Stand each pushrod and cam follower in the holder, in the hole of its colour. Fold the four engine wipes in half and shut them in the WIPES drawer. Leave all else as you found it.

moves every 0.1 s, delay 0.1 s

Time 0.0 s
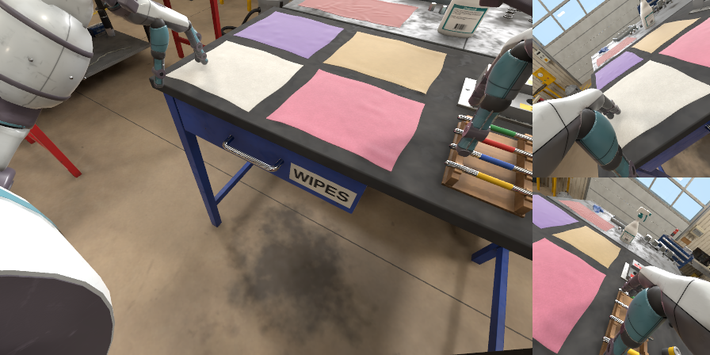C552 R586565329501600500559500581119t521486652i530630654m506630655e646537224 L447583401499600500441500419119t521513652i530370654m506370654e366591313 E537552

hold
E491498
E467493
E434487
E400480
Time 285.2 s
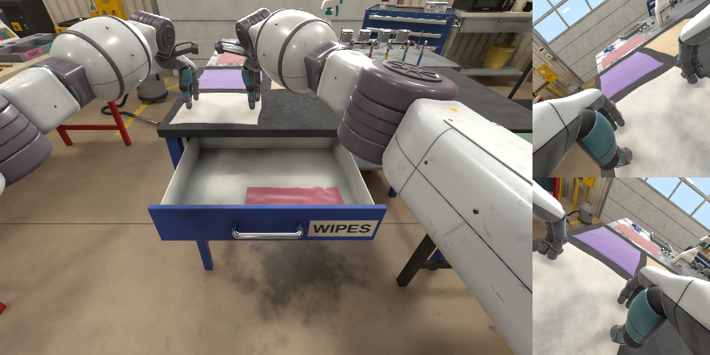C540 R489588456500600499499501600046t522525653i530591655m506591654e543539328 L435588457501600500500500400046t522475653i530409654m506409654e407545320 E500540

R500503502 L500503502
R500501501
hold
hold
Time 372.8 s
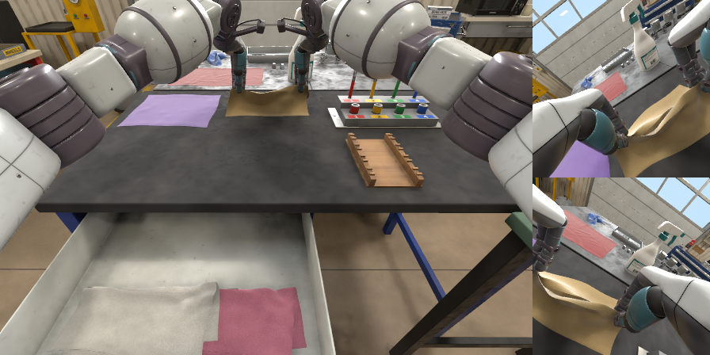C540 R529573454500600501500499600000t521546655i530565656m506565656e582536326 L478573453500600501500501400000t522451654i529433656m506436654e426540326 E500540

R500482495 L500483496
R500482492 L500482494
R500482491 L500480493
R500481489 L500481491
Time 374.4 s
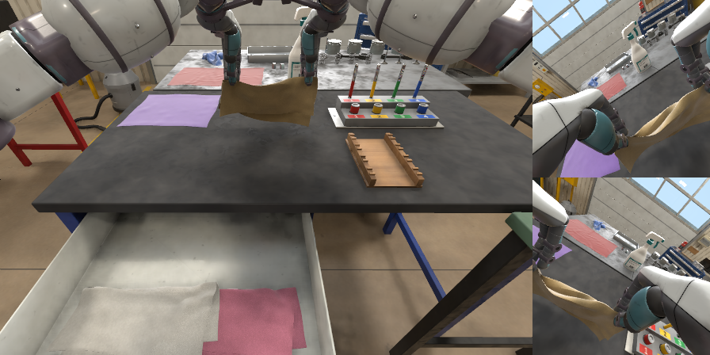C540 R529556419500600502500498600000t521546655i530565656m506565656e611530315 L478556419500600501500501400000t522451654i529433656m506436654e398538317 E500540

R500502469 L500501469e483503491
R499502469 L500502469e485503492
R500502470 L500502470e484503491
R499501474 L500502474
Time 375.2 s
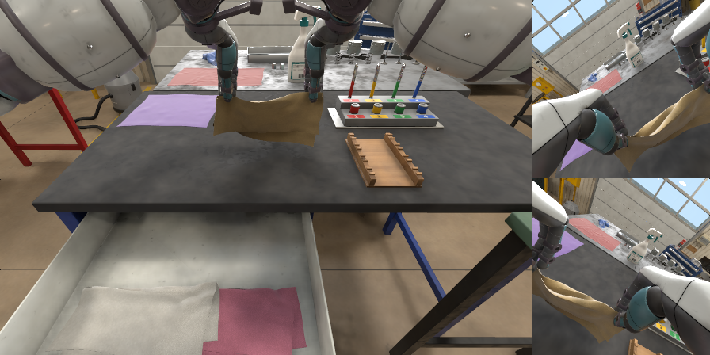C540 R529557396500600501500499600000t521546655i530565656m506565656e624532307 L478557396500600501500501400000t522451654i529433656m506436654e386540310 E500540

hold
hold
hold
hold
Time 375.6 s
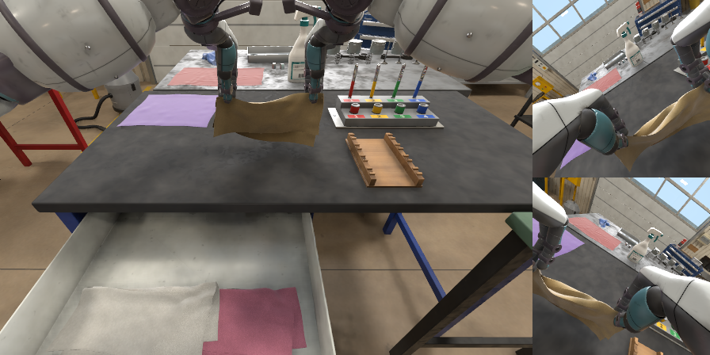C540 R529557396500600500500500600000t521546655i530565656m506565656e624532307 L478558395500600500500500400000t522451654i529433656m506436654e386540310 E500540

hold
hold
hold
hold
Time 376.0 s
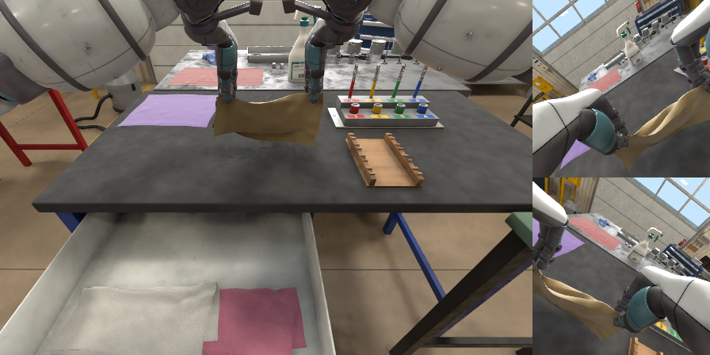C540 R529557396500600500500500600000t521546655i530565656m506565656e624532307 L478558395500600500500500400000t522451654i529433656m506436654e386540310 E500540

B499500500
B493502500
B484504500
B472507500
B461510501
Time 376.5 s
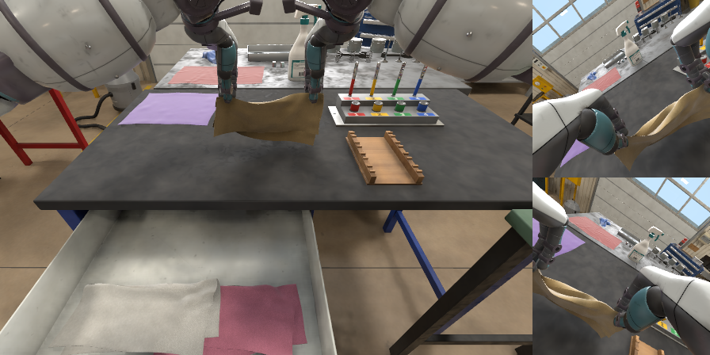C541 R529558395500600500500500600000t521546655i530565656m506565656e623532304 L478558395500600500500500400000t522451654i529433656m506436654e385540307 E500540

B453512501
B446513501
B441515500
B438516500
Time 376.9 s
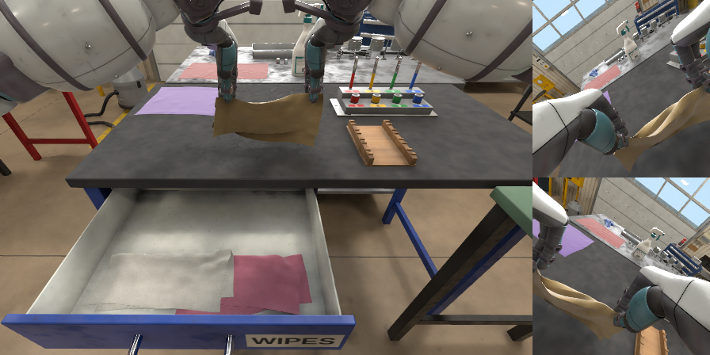C540 R529557396500600500500500600000t521546655i530565656m506565656e624532307 L478558395500600500500500400000t522451654i529433656m506436654e386540310 E500540

B436516501
B437515501
B440515501
B445514501
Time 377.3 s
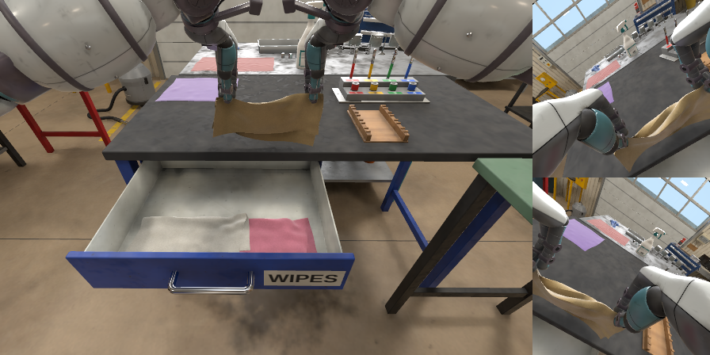C540 R529557396500600500500500600000t521546655i530565656m506565656e624532308 L478557396500600500500500400000t522451654i529433656m506436654e386540310 E500540

B452512501
B460510500
B469508500
B480505500
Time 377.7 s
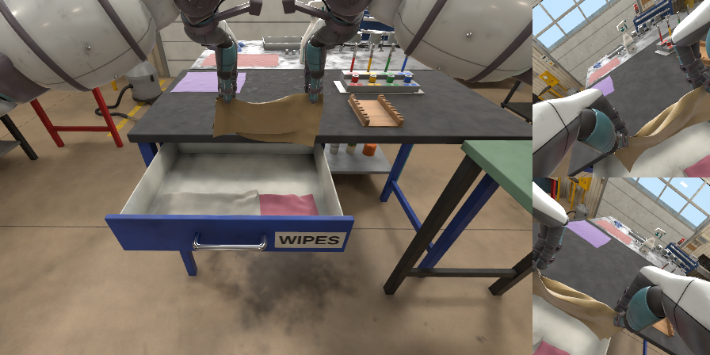C540 R529557396500600501500499600000t521546655i530565656m506565656e624532308 L478557396500600500500500400000t522451654i529433656m506436654e386540310 E500540

B491502500
hold
hold
hold
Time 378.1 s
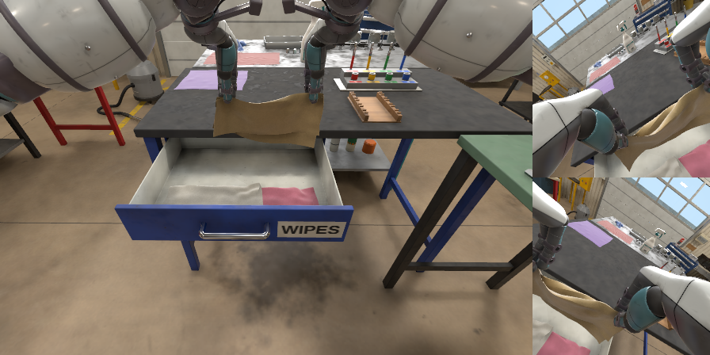C540 R529557396500600501500499600000t521546655i530565656m506565656e624532308 L478557396500600500500500400000t522451654i529433656m506436654e386540310 E500540

hold
hold
hold
hold
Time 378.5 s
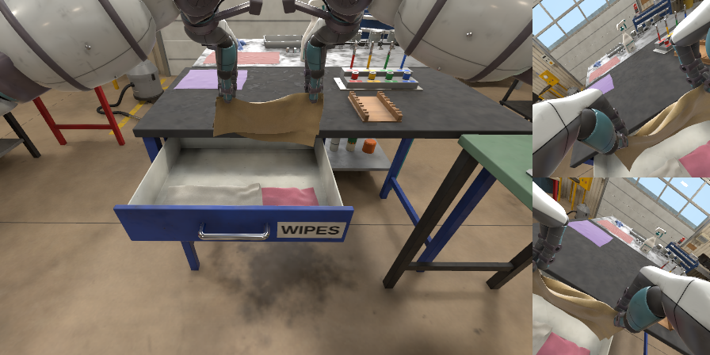C540 R529557396500600500500500600000t521546655i530565656m506565656e624532307 L478557396500600500500500400000t522451654i529433656m506436654e386540310 E500540

hold
hold
hold
hold
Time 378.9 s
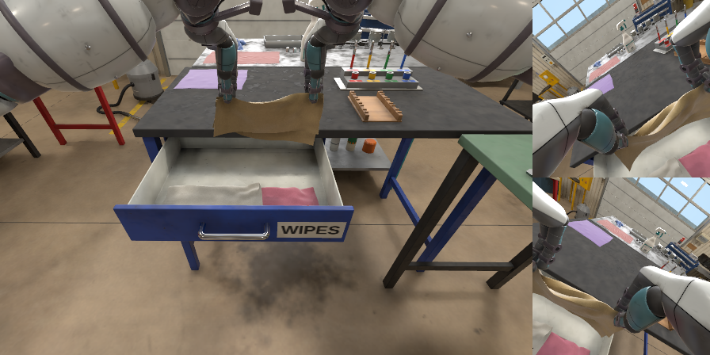C540 R529557396500600500500500600000t521546655i530565656m506565656e624532307 L478558395500600500500500400000t522451654i529433656m506436654e386540310 E500540

hold
hold
hold
hold
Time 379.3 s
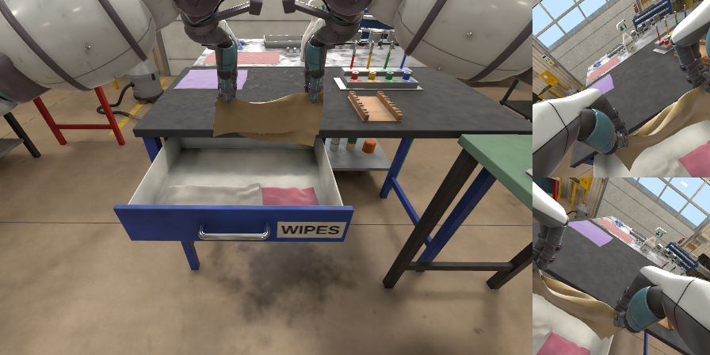C540 R529557396500600500500500600000t521546655i530565656m506565656e624532307 L478558395500600500500500400000t522451654i529433656m506436654e386540310 E500540

hold
hold
hold
hold
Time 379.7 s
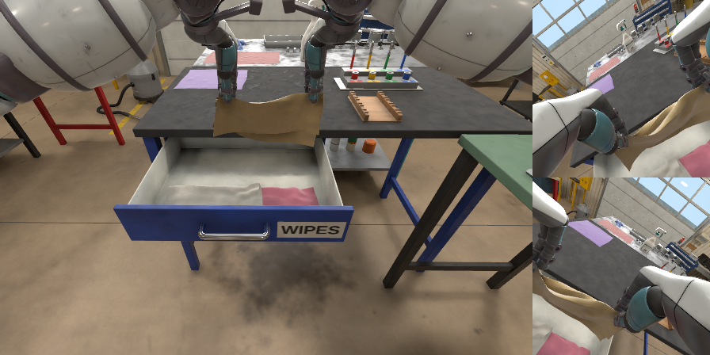C540 R529557396500600500500500600000t521546655i530565656m506565656e624532307 L478558395500600500500500400000t522451654i529433656m506436654e386540310 E500540

hold
hold
hold
hold
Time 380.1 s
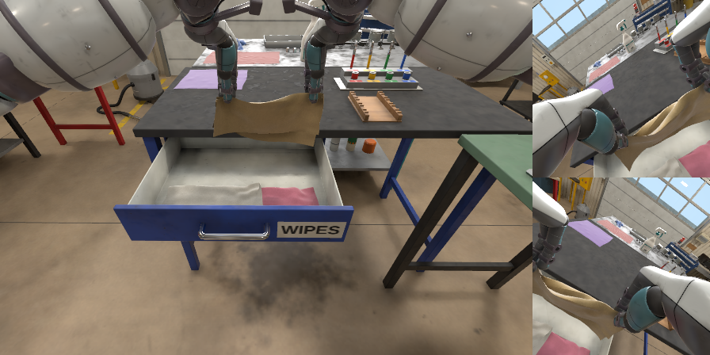C540 R529557396500600500500500600000t521546655i530565656m506565656e624532307 L478558395500600500500500400000t522451654i529433656m506436654e386540310 E500540

hold
R500502498 L500502498
R500504494 L500504495
R501509488499500500500 L501509489499500500500
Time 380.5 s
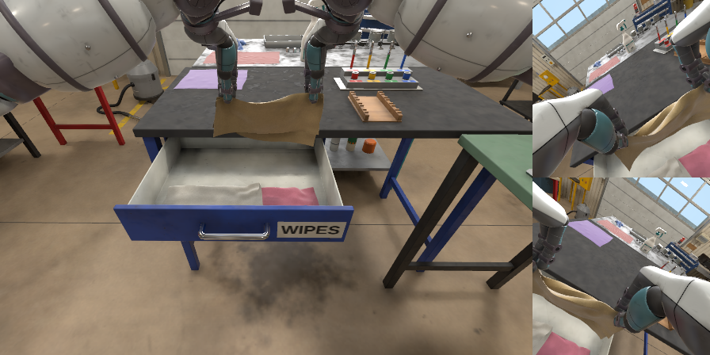C540 R529558395500600500500500600000t521546655i530565656m506565656e624532307 L478558395500600500500500400000t522451654i529433656m506436654e386540310 E500540

R501514483497500500500 L501514482498500500500
R501519479497500500500 L501519478497500500500
R501520477497500500500 L501521477496500500500
R502521475497500500500e512507491 L501521477496500500500
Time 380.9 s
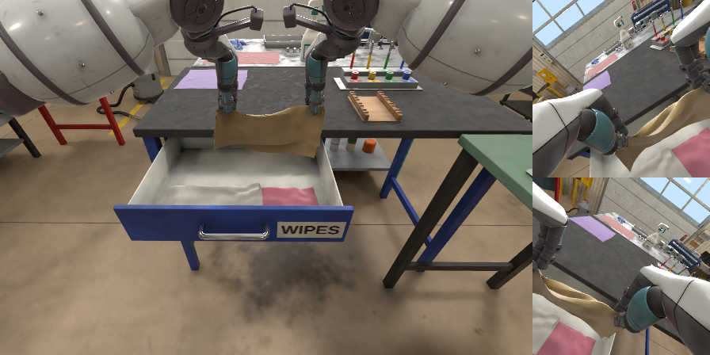C540 R529564388500600498500502600000t521546655i530565656m506565656e627535305 L478564388500600498500498400000t522451654i529433656m506436654e383544308 E500540

R502521476496500500500e510505492 L501520476497501500500
R501521477496501500500 L501521477496501500500
R500521479496500500500 L500521480496500500500e494506495
R500522482495500500500 L500523482495500500500
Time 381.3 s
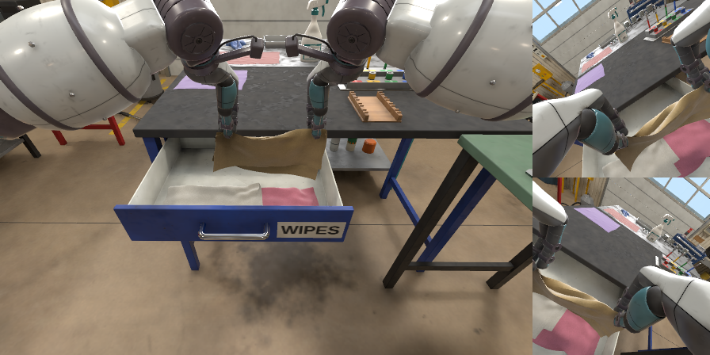C540 R530573377500600493501507600000t521546655i530565656m506565656e632539302 L479573378500600493499493400000t522451654i529433656m506436654e379549305 E500540

R500522483495500500500 L500521482495500500500
R499522483495500500500 L499522483495500500500
R500522484495500500500 L500522484495500500500
R500521486495500500500e503506497 L500521486495500500500
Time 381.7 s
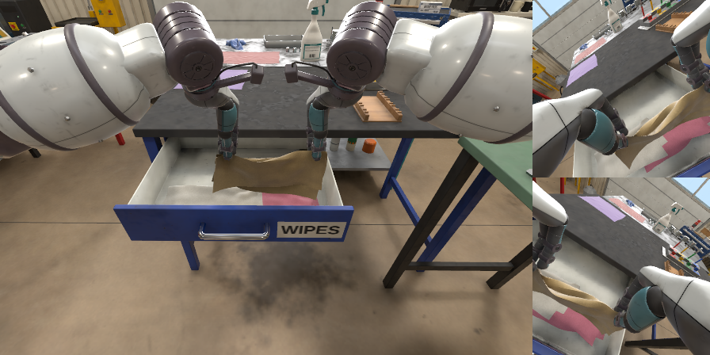C540 R530582369500599487501513599000t521546655i530565656m506565656e634543300 L479582369500599487499487401000t522451654i529433656m506436654e377552303 E500540

R500520489494500500500e502505498 L500520489495500500500
R500519494494500500500e498506501 L500519494494500500500
R500518498494500500500e497507502 L500518498493500501500
R500518502494500500500e496507503 L500518502494500501500
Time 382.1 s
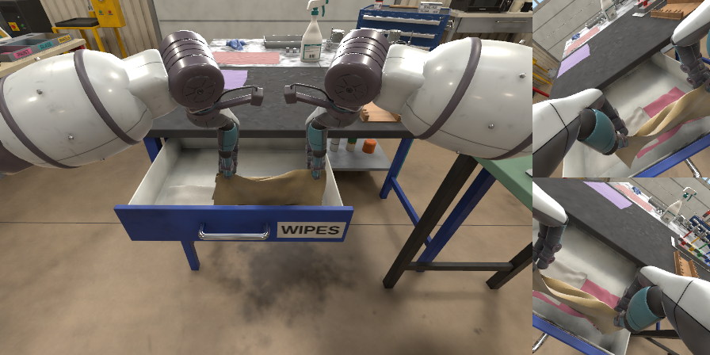C540 R530591364500598479501521598000t521546655i530565656m506565656e634546299 L479591364500598479499479402000t522451654i529433656m506436654e376557302 E500540

R500517506494500500500e495506504 L501517506494500500500
R500516510495500500500 L500516510495500500500
R500516513496500500500 L500516514496500500500
R500516515496500500500 L500516515496500500500
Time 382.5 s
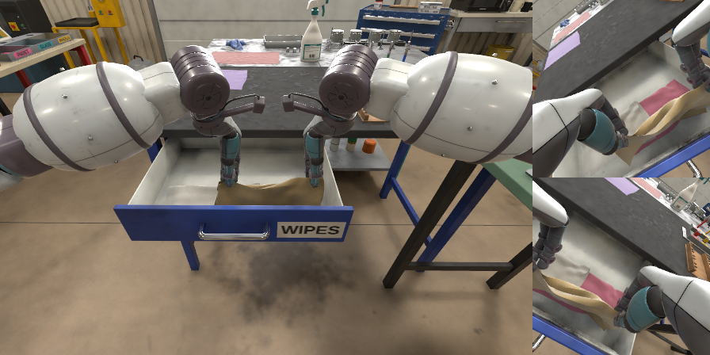C540 R530600367500595469501531595000t521546655i530565656m506565656e631550302 L479600367499595470499470405000t522451654i529433655m506436654e380560304 E500540

R500516516496500501500 L501516516496500500500
R500516517497500501500 L500516516497500500500e508503505
R501516516498500500500 L500516516498500500500e506501504
R500515515 L500515516e507504504
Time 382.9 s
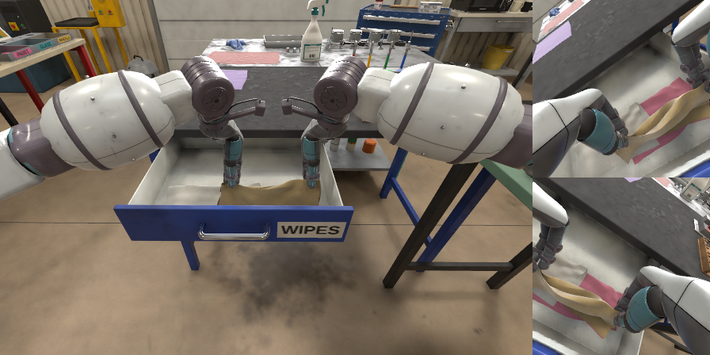C540 R530606372499593464500536593000t521546655i530565656m506565656e628552304 L479606373499593464499464407000t522451654i529433655m506436654e383562305 E500540

R500515515500500500500 L500515515500500500500
R501516516 L500516515500500500500
R501516516500500500500 L501515516
R500515515500500500500e492503505 L501514515500500500500
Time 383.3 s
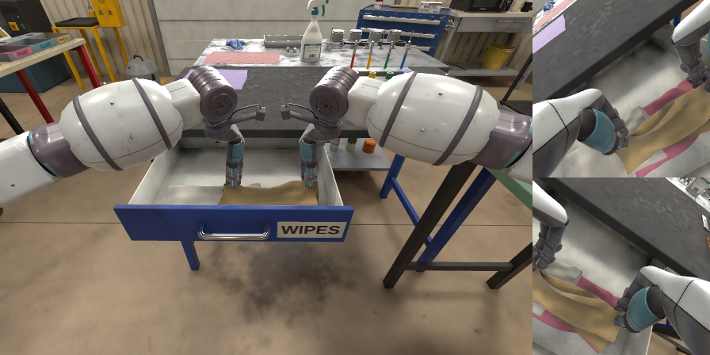C540 R530613379500593463500537593000t521546655i530565656m506565656e624555306 L479613380500593463499463407000t522451654i529433655m506436654e386564307 E500540

R500513514 L500513515
R500511514 L500512514
R500511514 L500511513
R500509512 L500509512
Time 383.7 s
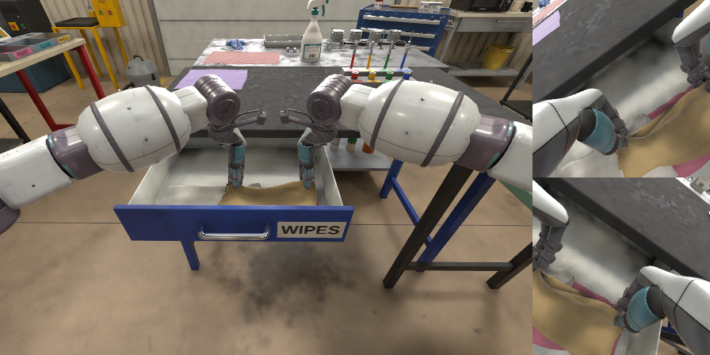C540 R530618386500593462500538593000t521546655i530565656m506565656e621557308 L479619386499593462499462407000t522451654i529433655m506436654e390566309 E500540

R501506509 L500506510
R500503506500500500500 L500504506
R500502503 L500502503
hold
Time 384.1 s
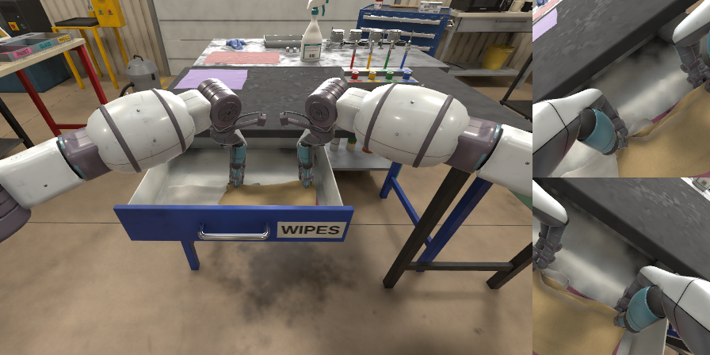C540 R530622390500592462500538592000t521546655i530565656m506565656e618559309 L479622390499593462499462407000t522451654i529433655m506436654e393567310 E500540

R500500501
hold
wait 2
Li500507497
Rt500506498i500499499m500502499 L500499500t500497498i500500498m500495500
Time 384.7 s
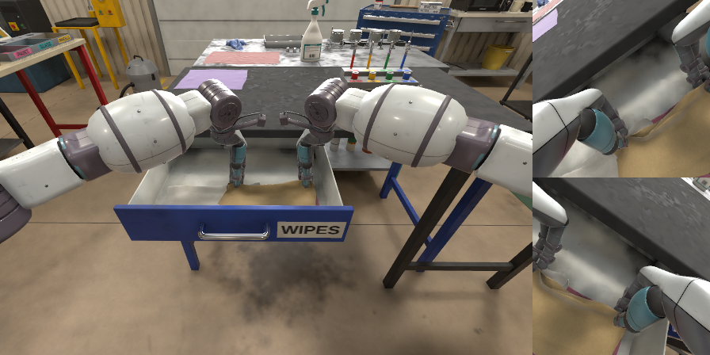C540 R530622390500593462500538593000t521546655i530565656m506565656e618559310 L479622391499593463499463407000t522451654i530433655m506436654e393568310 E500540

R500498500t500491499i500514501m500517500 L500498500t500512500i500484501m500482501
R500497499501500500500t500480499i500519499m500522499 L500497500t500522500i500473501m500477501
R500497499t500477499i500523499 L500497500t500524500i500480500m500483500
R500497500t500484500i500517499m500513499 L501497500i500489499m500487500
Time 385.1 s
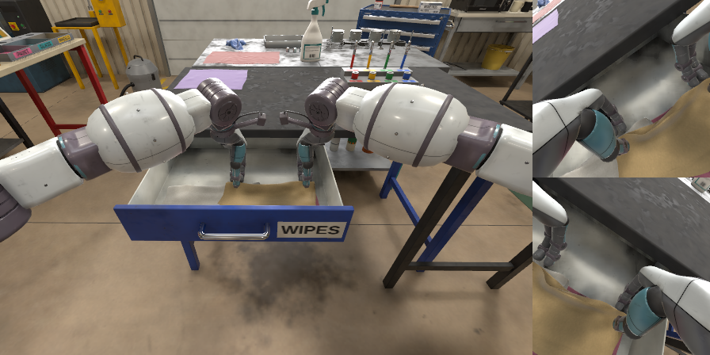C540 R530621390500593463500537593025t522535654i530579656m506582655e618559309 L479621391499593463499463407028t522465654i530414656m506417655e393567310 E500540

R499497500501501500500t500494500i500509500 L501497500501500500500
R499497500i500503500 L500497500t500502500
R500497499 L499497500m500499500
R500496499501500500500 L500496499501500499500
